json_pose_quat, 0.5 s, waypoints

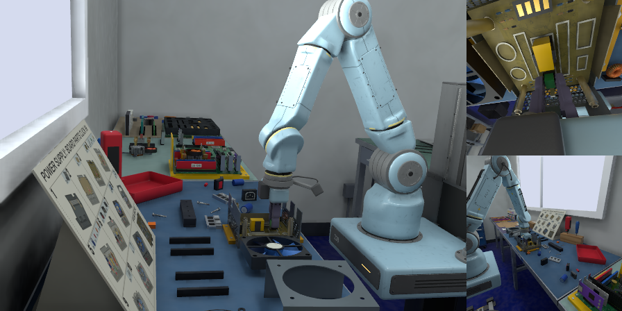R 403 84 37, 0 0 -100, -1 -100 0, 16. Base. Camera 693 1067 411, -18 -96 -21, -98 17 6
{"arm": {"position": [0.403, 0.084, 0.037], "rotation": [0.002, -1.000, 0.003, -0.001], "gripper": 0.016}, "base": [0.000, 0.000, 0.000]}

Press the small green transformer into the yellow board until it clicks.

{"arm": {"position": [0.403, 0.084, 0.031], "rotation": [0.003, -1.000, 0.003, -0.001], "gripper": 0.000}}
